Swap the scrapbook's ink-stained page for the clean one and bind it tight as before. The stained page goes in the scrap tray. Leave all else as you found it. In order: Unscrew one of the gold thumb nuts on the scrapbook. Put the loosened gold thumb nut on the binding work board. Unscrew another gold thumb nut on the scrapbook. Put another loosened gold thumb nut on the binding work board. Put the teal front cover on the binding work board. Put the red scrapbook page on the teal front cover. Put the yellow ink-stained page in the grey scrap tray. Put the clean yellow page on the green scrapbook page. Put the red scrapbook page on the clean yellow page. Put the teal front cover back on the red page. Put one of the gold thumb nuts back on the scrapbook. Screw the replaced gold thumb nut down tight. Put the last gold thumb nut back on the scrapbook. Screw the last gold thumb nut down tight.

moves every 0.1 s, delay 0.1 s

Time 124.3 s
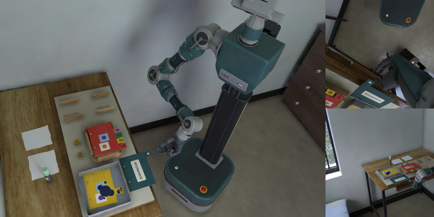C550 R524807443414539466536592514017t515531625i524563625m506563625r490540566l478539560e522762524

R482501494
R482501493
R485500494
R488499495
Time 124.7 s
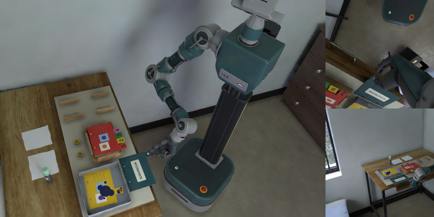C550 R517808441414538466536592514017t515531625i524563625m506563625r490540566l478539560e519760524

R493499497
R497500498
hold
hold
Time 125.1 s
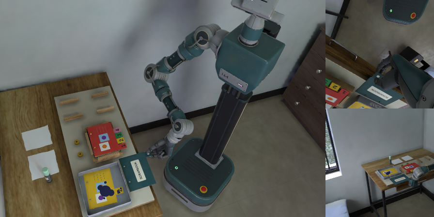C550 R514808440414538466536592514017t515531625i524563625m506563625r490540566l478539560e518759523

R501499500
hold
Rt500503500i500498500m501498500
Rt500506500i500496500m501496500
Ri500496500m500496500
Rt500505500i500496500m500495500
